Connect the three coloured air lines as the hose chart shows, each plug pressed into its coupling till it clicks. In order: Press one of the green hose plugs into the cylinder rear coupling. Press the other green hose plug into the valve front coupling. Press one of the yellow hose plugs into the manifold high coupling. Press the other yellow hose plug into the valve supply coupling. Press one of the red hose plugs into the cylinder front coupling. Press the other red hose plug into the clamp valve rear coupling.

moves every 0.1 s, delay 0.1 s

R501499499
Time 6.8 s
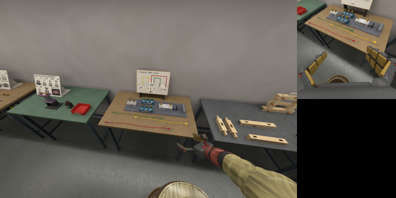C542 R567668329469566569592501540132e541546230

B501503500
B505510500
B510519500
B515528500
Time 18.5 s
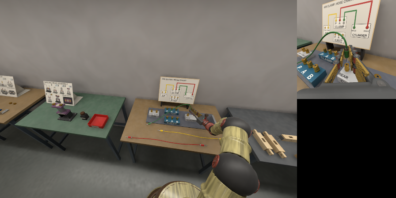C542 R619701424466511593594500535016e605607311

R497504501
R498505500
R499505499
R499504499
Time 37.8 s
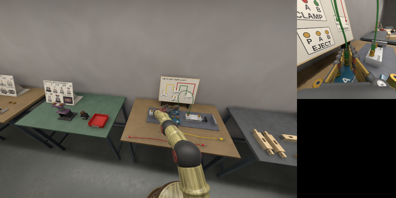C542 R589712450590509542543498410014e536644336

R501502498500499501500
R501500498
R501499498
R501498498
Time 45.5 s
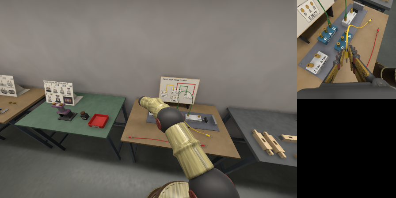C542 R537687405568571518536489407016e522585307

R491492521508490487500
R491495522509489488500
R491498522509489488500
R491501522510488488500
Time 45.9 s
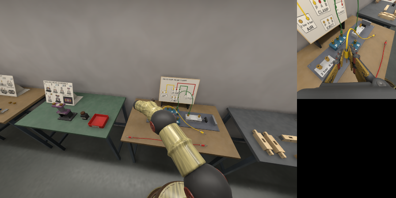C542 R533685415576554536548491413016e517591309

R492503522510488489500
R494506520511488490500
R495507520511488491500
R496510519511487491500
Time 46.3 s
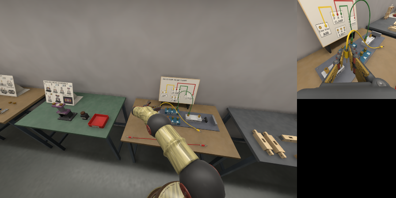C542 R530687424576537554559495420016e514597310

R498511518511487492500
R499514516511487493500
R500514515511488494500
R502517514508491495500
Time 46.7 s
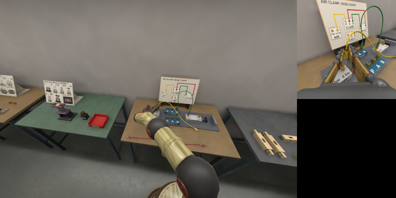C542 R528693433568519571572499431016e514607312

R503517512504495497500
R502513508502497499500
R502507504
hold
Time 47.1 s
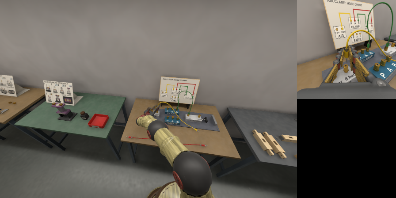C542 R529700437563512577577500436016e515617314

R503499499
R502499499
Re500514499
R501499500
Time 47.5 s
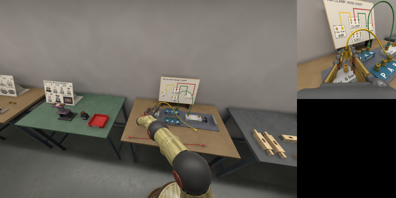C542 R529700438563512577577500436016e515618315

hold
hold
hold
R500502500499500499500
R499506502499500498500
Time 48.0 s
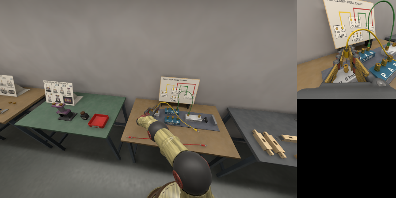C542 R529701438563512577577500436016e515619315

R498508502
R499506502500500499500
R500505500
R501505498
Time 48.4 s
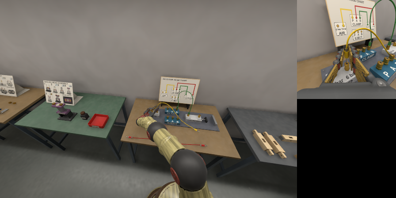C542 R528705440564511576577497436016e514624317

R501506498
R502509498
R501509500
R501508499
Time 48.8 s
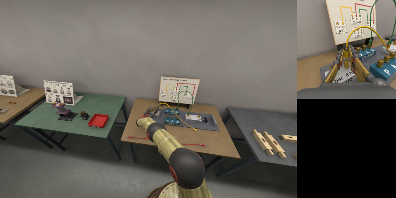C542 R528708440564511576577497436016e514626318

R502511499
R502511500499499501500
R502513500
R502516499498500502500
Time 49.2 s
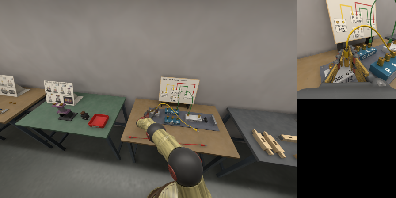C542 R528710441564511576577497436016e513629320

R502517499
R501513499
R502507499
R502503499499499501500
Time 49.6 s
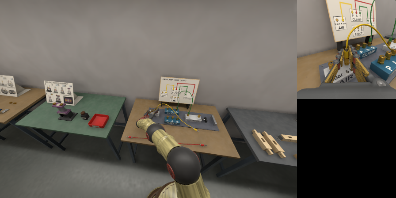C542 R528713442564511576576497436016e513631321

R502501499
R501500499
R501499499
R502498499500499501500
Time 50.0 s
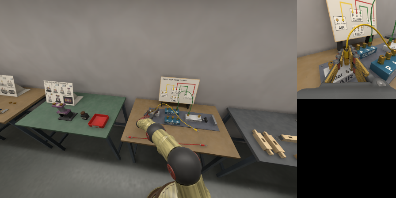C542 R528712440564511576577497436016e513630319

Re501507498
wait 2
R501498499500500501510
R501498499500500500508
hold
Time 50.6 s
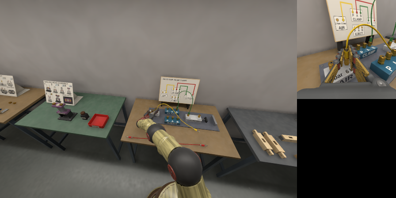C542 R528712440564511576577497436016e513630318

hold
R502497499500500501500
hold
R500497496
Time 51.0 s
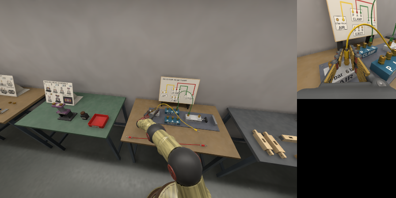C542 R528712440564511576577497436024e514629318

R492496487
R484491477501501501516
R483483469503505506500e488490484
R488475466506510513500
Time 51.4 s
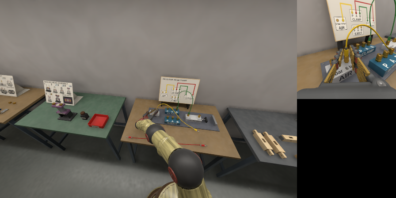C542 R523710433564512576576499435024e510625312

R501470472509516519500
R513469480512520523500
R522473484513521523500
R526476485514522523500
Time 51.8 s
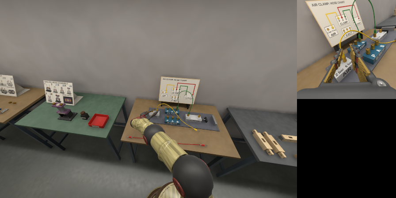C542 R525698423575521562556530422035e511614308

R529479484516523522500
R531482485516523521500
R535489486516524520500
R536493488517524519500
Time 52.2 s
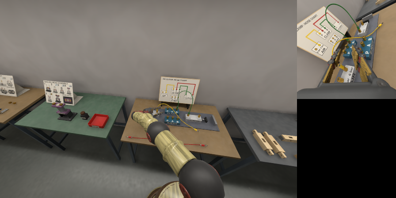C542 R535692417583533545521557421040e515608307

R536497489517524518500
R536500489518525517500
R536502490518525515500
R535502490517525514500
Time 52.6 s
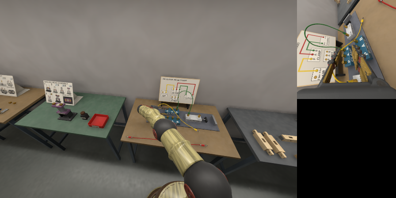C542 R552691411585548523471578444040e524605309

R535502490518525514500
R535502490518526513500
R535503490517526512500
R534503491517526512500
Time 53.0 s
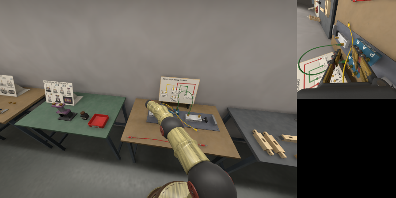C542 R565693408581559508444580477040e531604310

R534503490517527511500
R534502490517528510500
R534502491517528509500
R534503491517528509500
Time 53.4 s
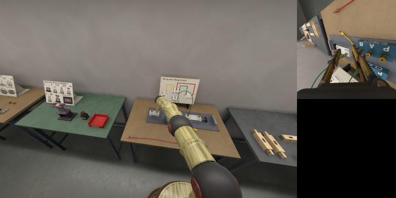C542 R579695404570571494432569524040e540603312

R533504491516528508500
R533504491516528508500
R533506491515529507500
R532507491515529507500
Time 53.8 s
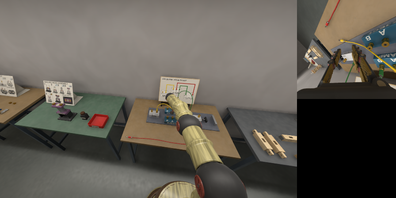C542 R595698399554583485448547571040e553603311

R531510491514529507500
R530511490514530507500
R529514491514530506500
R529515492513530506500
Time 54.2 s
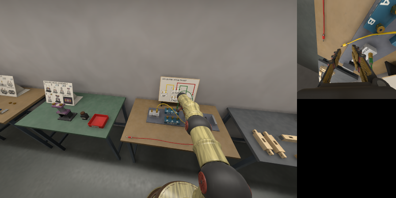C542 R608704396538591482483525595040e563604310

R527516491512531506500
R526517491512531506500
R524519491511530506500
R523519492511529506500
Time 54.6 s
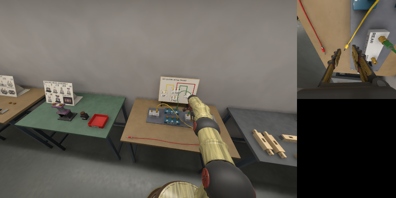C542 R619712392522597485528508596040e573607309

R519516494509525505500
R513512494506519504500
R507507496504511502500
R503503497503506501500
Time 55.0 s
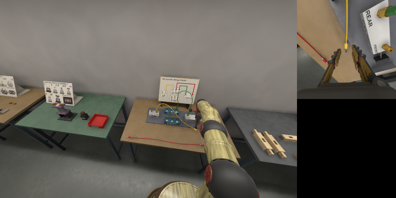C542 R626719391511599490557502582040e578610308

R501500499502503500500
R500499499501502500500
hold
hold
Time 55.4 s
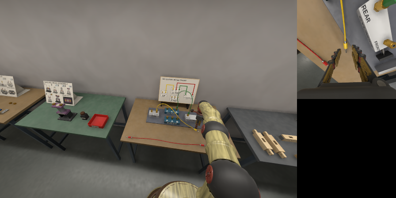C542 R627720390509599493562500578040e580610307

hold
R499498498
hold
R498498498
R497497498
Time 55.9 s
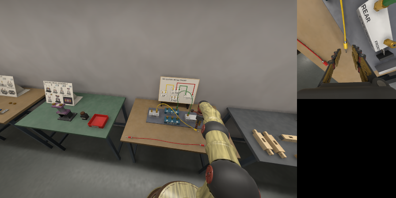C542 R627720390509599493562500578040e580610307

hold
Re501511503
R499499499
R499500499500500500487
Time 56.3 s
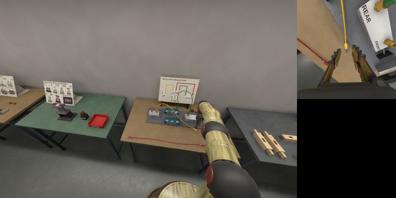C542 R627720390509599493562500578040e579610306

R497506499501499502500
R494514499503498504500
R493517499504498505500
R495514500504498504500
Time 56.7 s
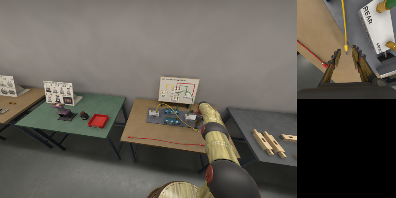C542 R626725390506600495561501579035e580612306

R497511499
R497511498501500501500
R496509497
R496506495
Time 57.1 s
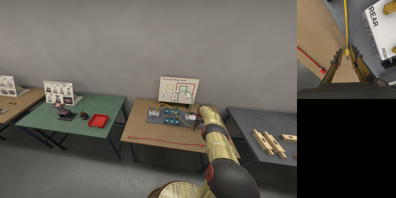C542 R624731390502600498560500580027e581615306

R494502492
R492499489
R493499490
R495500493
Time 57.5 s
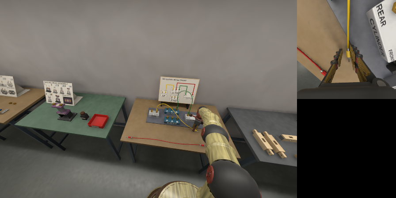C542 R622732387503600498560500580027e579613304

R497503496
R498503498
R499504499
R499502499
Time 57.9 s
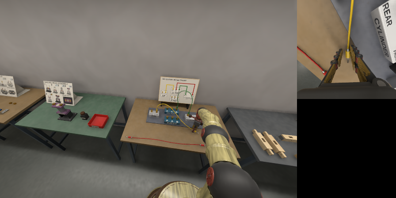C542 R621734386502600498560500580027e579613304

R499500499
hold
hold
hold
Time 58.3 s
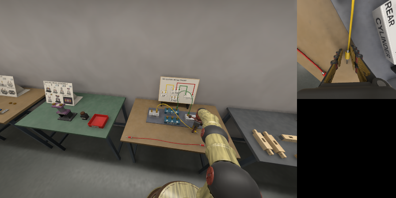C542 R621735386502600498560500580027e579614304

hold
R500498500
hold
hold
hold
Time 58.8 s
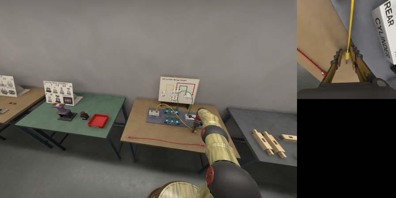C542 R621735386502600498560500580027e580614304

R499498498500502500500
R499498498500505500500
R500498499500506500500
R500498499500505500473
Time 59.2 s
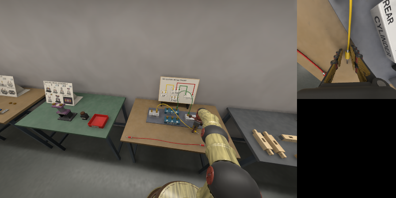C542 R621735386502600498564500577027e580614304

R500498499500503500500
R499498498500502500500
hold
hold
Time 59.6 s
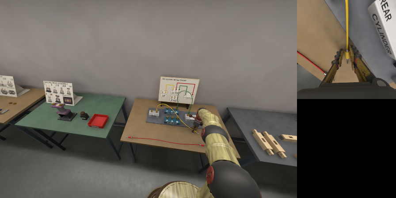C542 R622735386502600498567500574019e580614304

hold
R498485501501500501500
R496470503501500503500
R495457504503500508500
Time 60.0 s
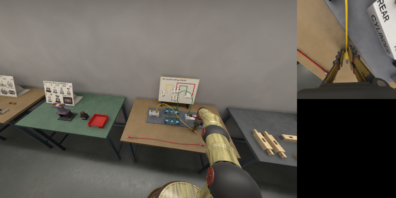C542 R621731386501600498567501574016e580613304

R493453504504499514500
R492452507506499518500
R490454510507500518500
R487457513507500518500
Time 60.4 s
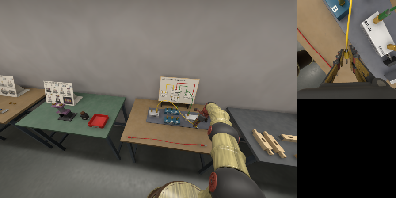C542 R618710390478597508566509575016e584602300

R484459516508499517500
R481462520509499517500
R477466523510500517500
R475472527511500516500
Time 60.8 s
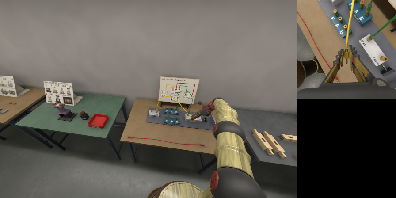C542 R610694399455587520562515577016e587600301

R473477530511500515500
R471483531512501515500
R470487532513502515500
R470492532513502515500
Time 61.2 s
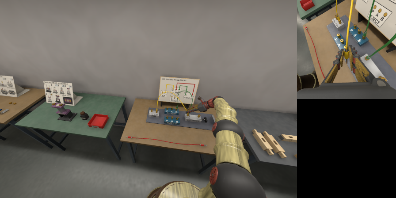C542 R600687411440574532560514579016e588602303

R470495533514502514500
R470497533514503513500
R470498533514504513500
R470500532515505512500
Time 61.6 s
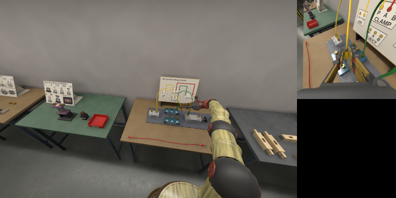C542 R586685428428550548560510580016e588612309

R470504531515506511500
R472508530515506511500
R473513529515506511500e493534517
R475518528515507510500e492532520
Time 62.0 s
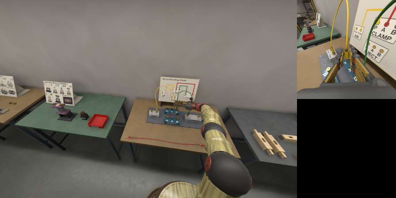C542 R575689442426526562564502576016e585624314

R476521524514508509500
R481521518509506506500e492532516
R486518512505503503500e495522517
R492512507502502501500e498515513
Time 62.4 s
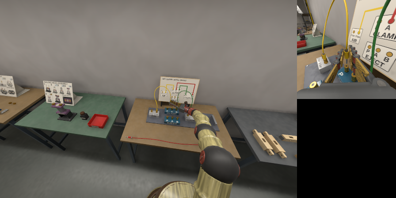C542 R568696450429511569570498572015e582632318

R495508502
R497503500
hold
R499499500
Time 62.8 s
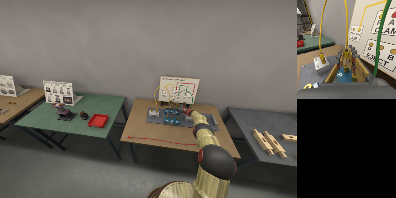C542 R566699452430510570571498571015e581635321

hold
R499499499
hold
hold
R499498498
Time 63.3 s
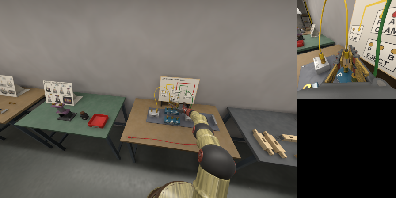C542 R566700452430510570571498571015e581635321

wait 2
R497501499
R496504498
R496506498501500501500
R497505498
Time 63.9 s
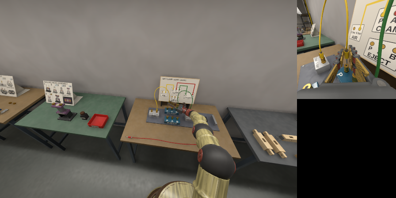C542 R565702452430510570570498571015e581637322

R498506498
R498506498
R499507498
R499507499
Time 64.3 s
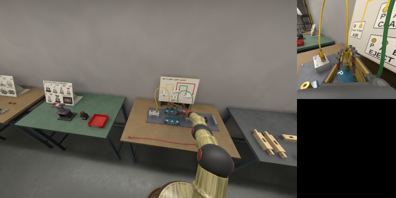C542 R564705452430509570571498571016e581639322

R499507499
R499508499
R498511499499500499500
R498512499
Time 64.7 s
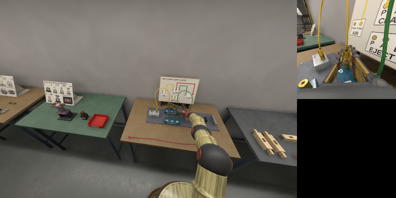C542 R564708453429508570570498571015e581642324

R499513498
R498516498498501498500
R498518499e501505506
R498515498e501503506
